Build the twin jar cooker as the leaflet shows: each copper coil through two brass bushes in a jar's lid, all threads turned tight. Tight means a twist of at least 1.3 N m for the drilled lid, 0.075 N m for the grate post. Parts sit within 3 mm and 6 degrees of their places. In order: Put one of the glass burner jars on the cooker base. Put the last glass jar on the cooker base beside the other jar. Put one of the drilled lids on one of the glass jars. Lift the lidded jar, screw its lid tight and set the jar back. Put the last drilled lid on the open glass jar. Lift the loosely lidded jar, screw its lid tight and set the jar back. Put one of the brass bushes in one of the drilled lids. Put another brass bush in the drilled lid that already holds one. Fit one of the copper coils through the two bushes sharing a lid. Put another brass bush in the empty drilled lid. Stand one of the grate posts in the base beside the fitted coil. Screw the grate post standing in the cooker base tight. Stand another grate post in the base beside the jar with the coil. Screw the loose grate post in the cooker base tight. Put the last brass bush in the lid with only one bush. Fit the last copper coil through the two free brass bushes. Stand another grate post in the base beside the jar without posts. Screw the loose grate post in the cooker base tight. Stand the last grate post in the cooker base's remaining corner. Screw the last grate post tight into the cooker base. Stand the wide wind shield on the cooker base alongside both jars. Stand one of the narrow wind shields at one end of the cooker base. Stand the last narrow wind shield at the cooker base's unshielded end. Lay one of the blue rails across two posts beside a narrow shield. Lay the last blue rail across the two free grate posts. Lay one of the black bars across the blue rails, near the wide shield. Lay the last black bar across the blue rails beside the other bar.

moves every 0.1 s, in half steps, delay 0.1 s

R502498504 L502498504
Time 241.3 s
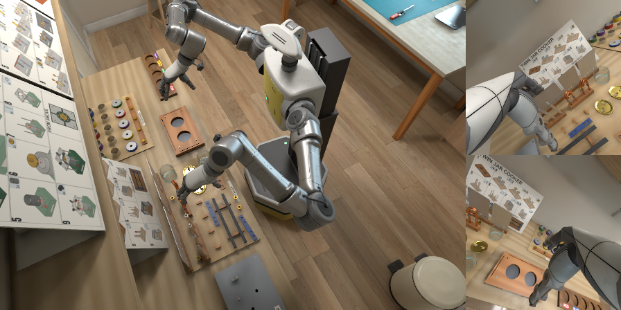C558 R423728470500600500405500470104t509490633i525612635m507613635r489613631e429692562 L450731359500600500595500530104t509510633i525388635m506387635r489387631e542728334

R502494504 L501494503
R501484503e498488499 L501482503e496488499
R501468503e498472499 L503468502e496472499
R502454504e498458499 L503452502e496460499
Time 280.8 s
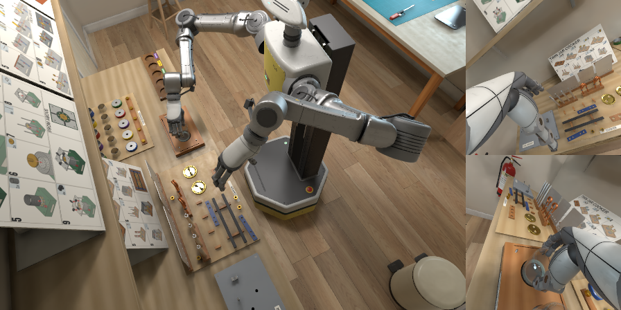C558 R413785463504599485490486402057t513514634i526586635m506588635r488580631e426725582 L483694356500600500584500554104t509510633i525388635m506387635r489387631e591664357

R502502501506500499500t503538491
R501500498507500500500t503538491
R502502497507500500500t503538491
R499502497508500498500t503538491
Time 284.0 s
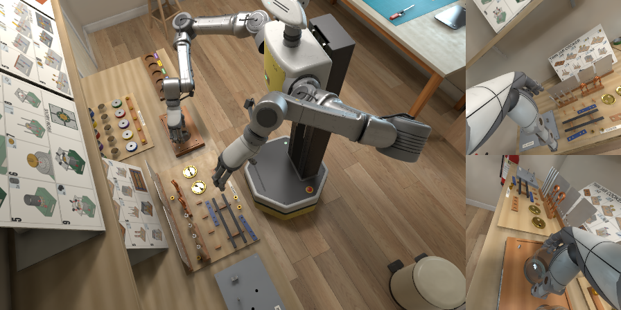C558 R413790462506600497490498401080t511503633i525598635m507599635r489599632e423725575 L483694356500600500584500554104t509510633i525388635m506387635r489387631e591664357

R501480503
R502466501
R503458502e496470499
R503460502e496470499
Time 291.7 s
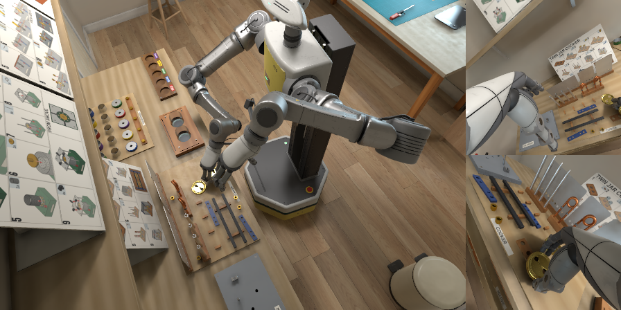C558 R453796408500600500442500419061t512513634i526590636m507590636r489544566e431749510 L483694356500600500584500554104t509510633i525388635m506387635r489387631e591664357

hold
R501502503
hold
Rt500503500r500500499
Rt500501500i500499500m500499500r500500499
Rt500499500i500501500m500501500r500500501
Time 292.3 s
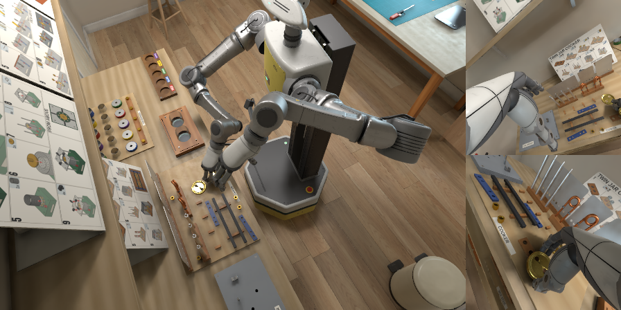C558 R453796408500600500442500419062t512512634i526590636m507590635r489544565e431749510 L483694356500600500584500554104t509510633i525388635m506387635r489387631e591664357

Rr500500501
Rt500499500i500501500m500501500
Rt500499500i500501500m500501500
Rt500497500i500503500m500503500
hold
Ri500501500m500501500r500500501
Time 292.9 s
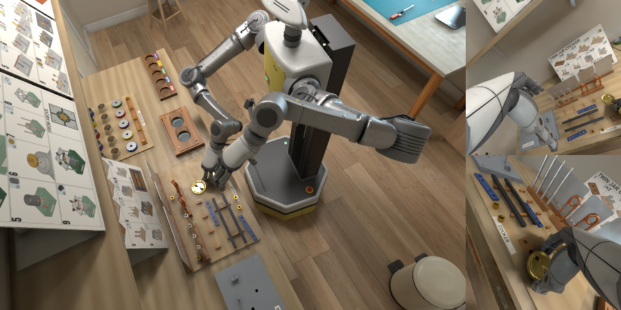C558 R453796408500600500442501419069t512509634i526594636m507594635r489544566e431750510 L483694356500600500584500554104t509510633i525388635m506387635r489387631e591664357

Rr500499503
Rr500499504
R502502501
R502504501r500500502
R502504501
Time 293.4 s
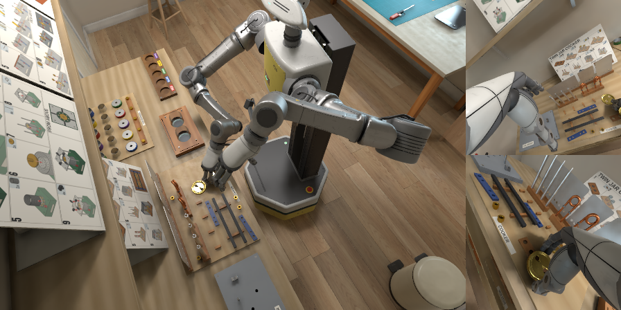C558 R453797408500600500442501419069t512508634i526594636m507594635r489543570e431750510 L483694356500600500584500554104t509510633i525388635m506387635r489387631e591664357

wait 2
Rt501503500i499497500m500497500
Rt501505500i499495500m500495500
hold
Rt500500501i501500500m500495500
Rt500501500m500499500
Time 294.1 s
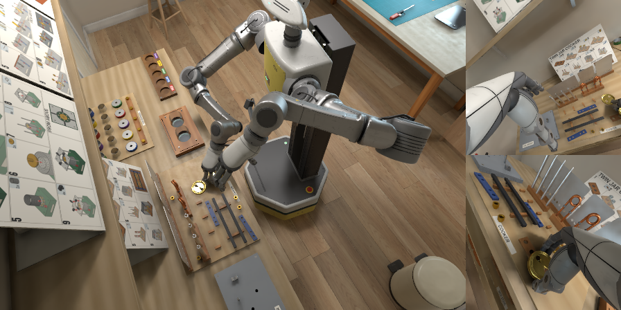C558 R453797408500600500442500419064t512510634i526590636m507591635r489543571e431750510 L483694356500600500584500554104t509510633i525388635m506387635r489387631e591664357

Rt500508500i500497500m500497500r500500499
Rt501515498i499493499m500494499r500500497
Rt501518498i499491500m500492499
Rt501517498m500491499r500500497
Rt501518498i499490500m500489499r500500497
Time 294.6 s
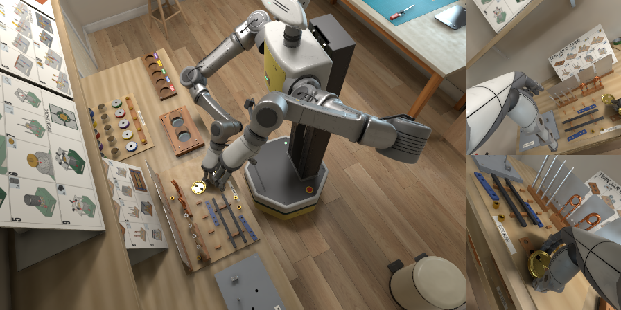C558 R453797408500600500442500419061t512513634i526590635m507591635r489544569e431750510 L483694356500600500584500554104t509510633i525388635m506387635r489387631e591664357

Rt501518498i499490499r500500497
Rt501518498r500500497
Rt501518498r500501497
R501490503t501518498i499491499r500501497
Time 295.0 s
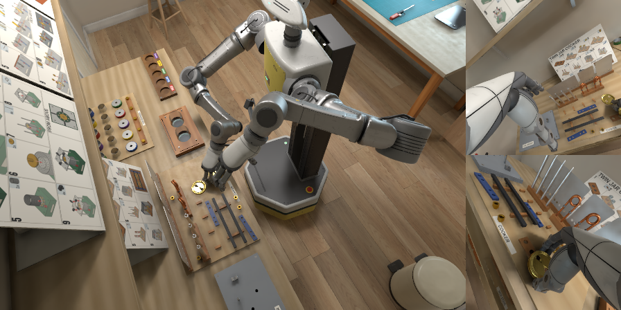C558 R453797408500600500442500419060t512513634i526589636m507590635r489544564e431750510 L483694356500600500584500554104t509510633i525388635m506387635r489387631e591664357

R502474504t501518498m500490498r500501497
R497458508t501518498r500501498
R490448518t501519497
R478442536t501519497r500502499
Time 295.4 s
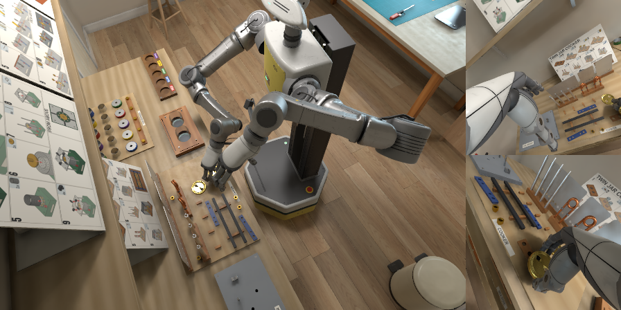C558 R453792409500600500442500419060t512513634i526589635m507590635r489545561e429747511 L483694356500600500584500554104t509510633i525388635m506387635r489387631e591664357

R464434556t501519498e467458548
R455436573t501519498e464456567
R450444580t501519498e466462581
R447458585t501519498e473470588
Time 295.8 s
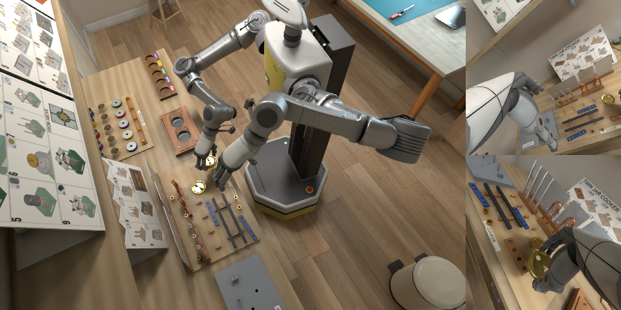C558 R445779420500600500442500419060t512513634i526588635m507590635r489547560e422739525 L483694356500600500584500554104t509510633i525388635m506387635r489387631e591664357

R442472589t501519498e481476596
R440486592t501519498e487482607
R440494595t500519498e495484610
R441498593t500519498e501484608
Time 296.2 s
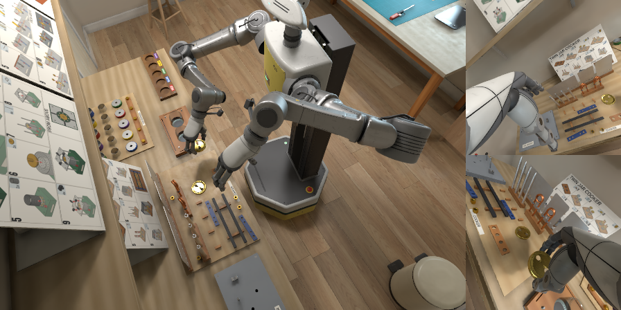C558 R433775438500600500442500419060t512513634i526588635m507589635r489547560e419735546 L483694356500600500584500554104t509510633i525388635m506387635r489387631e591664357

R441500593t500519498e508482609
R440500592t500519498e514480604
R441500593t500519498e519478603
R441498593t500519498e524474596
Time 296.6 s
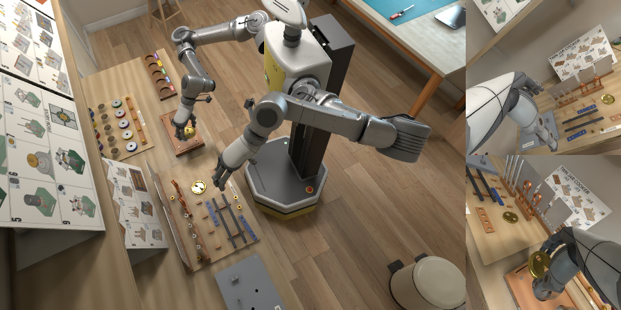C558 R421775457500600500442500418060t512513634i526588635m507589635r489547560e422731568 L483694356500600500584500554104t509510633i525388635m506387635r489387631e591664357

R441498593t500519498e528468594
R441498590501502498500t500519498
R446498586t500519498
R455500573t500519498
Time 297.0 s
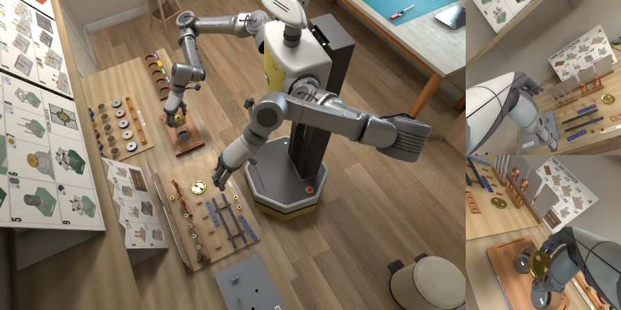C558 R409775475501600500442501419060t512513634i526588635m507589635r489547560e428725587 L483694356500600500584500554104t509510633i525388635m506387635r489387631e591664357

R467498552t500519498
R480498532t500519498
R493498514t500519498
Rt500519498
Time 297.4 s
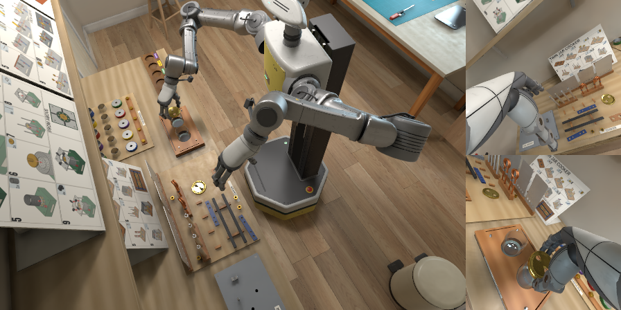C558 R402775485501600501441501419060t512513634i526588635m507589635r489547560e432722593 L483694356500600500584500554104t509510633i525388635m506387635r489387631e591664357

Rt500519498
Rt500519498
R503502502501500503500t500519498
R506508502t500519498
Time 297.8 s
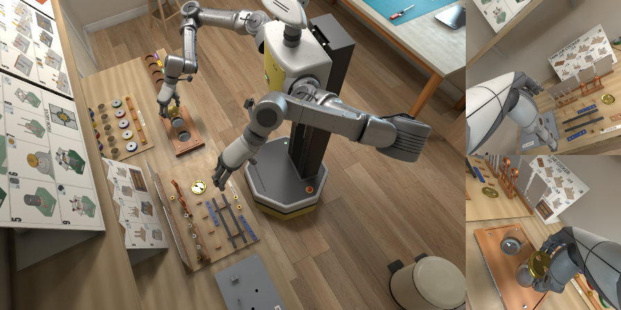C558 R402775485500600501441501419060t512513634i526588635m507589635r489547560e432722593 L483694356500600500584500554104t509510633i525388635m506387635r489387631e591664357

R506514502499500502500t500519498
R503518502t500519498
R502518504t500519498
R503514502t500519498
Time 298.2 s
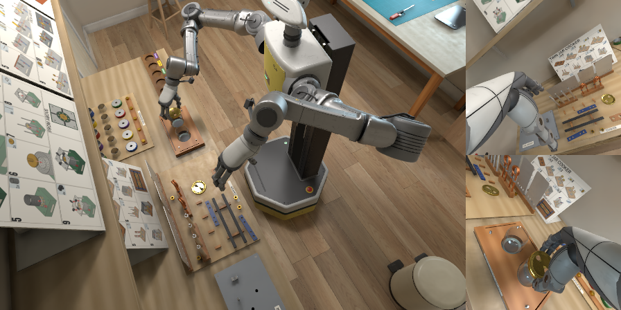C558 R403778485500600500441500419060t512513634i526588635m507589635r489547560e432725593 L483694356500600500584500554104t509510633i525388635m506387635r489387631e591664357

R502512501t500519498
R502512501t500519498
R502510501t500519498
Rt500519498
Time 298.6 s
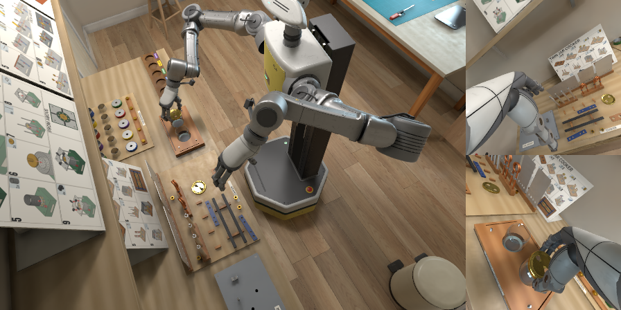C558 R403781485500600501441500419060t512513634i526588635m507589635r489547560e433727593 L483694356500600500584500554104t509510633i525388635m506387635r489387631e591664357

Rt500519498
Rt500519498
Rt500519498
Rt500510500i500496500m500496500
Rt500501500i500500501m500499500
Rt500499500i500501500m500501500
hold
Ri500501500m500501500
Rt500499500i500501500m500501500
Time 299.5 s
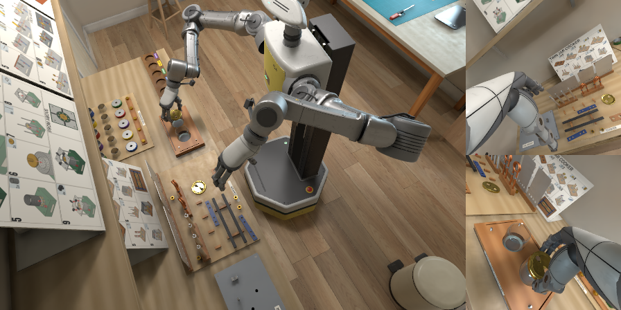C558 R403781485500600500441500419064t512510634i526590636m507591635r489547560e433727593 L483694356500600500584500554104t509510633i525388635m506387635r489387631e591664357

Rt499497500i500504500m500504500
Rt499496500
Rt500498500m500501500r500499503
Rr500499505
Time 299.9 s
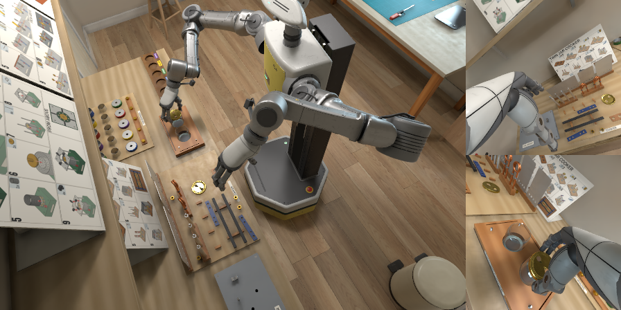C558 R403781485500600500441500419071t511507634i526594636m507595635r489547560e433727593 L483694356500600500584500554104t509510633i525388635m506387635r489387631e591664357

Rt500501500i499500500r500499506
Rr500499506
R498500503r500498505
R495500504r500498504
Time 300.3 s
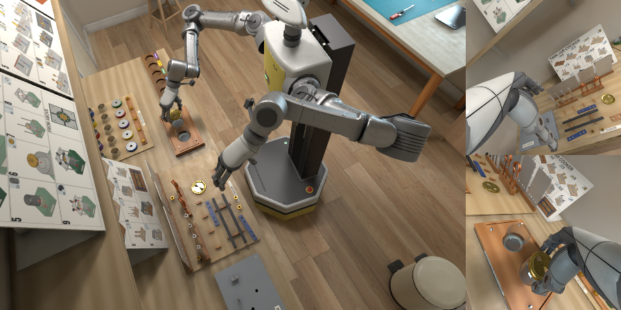C558 R403781485500600500441500419070t512508634i526594636m507594635r489545568e433727593 L483694356500600500584500554104t509510633i525388635m506387635r489387631e591664357

R495500504499500502500
hold
hold
R501498503
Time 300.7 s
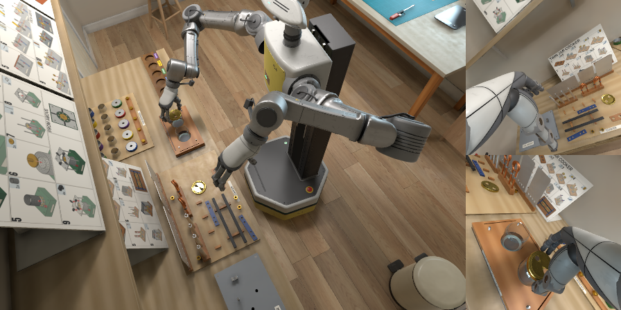C558 R402781485499600500441499419070t512508634i525594636m507594635r489543571e433727594 L483694356500600500584500554104t509510633i525388635m506387635r489387631e591664357

hold
Rt500503500i500497500m500496500
Rt501504500i500496500m500495500
Rt501504500i500496500m500495500
Rt500499500i500496500m500495500
Ri500496500m500499500
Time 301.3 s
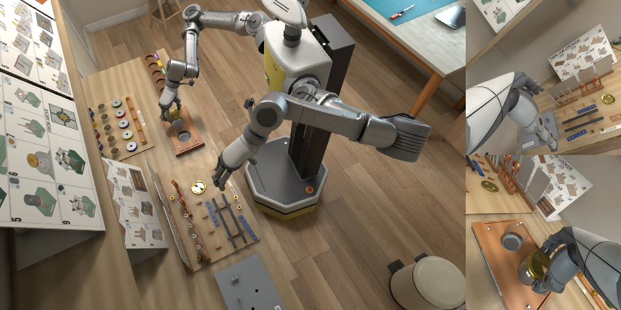C558 R402781485499600500441500419064t512510634i525590636m507590635r489543571e433727594 L483694356500600500584500554104t509510633i525388635m506387635r489387631e591664357

Rt500506500i500499500m500498500
Rt501518499i500496500m500494499r500500498
Rt502527497i499490499m500489498r500500497
Rt502527496i499488499m500488497r500500497
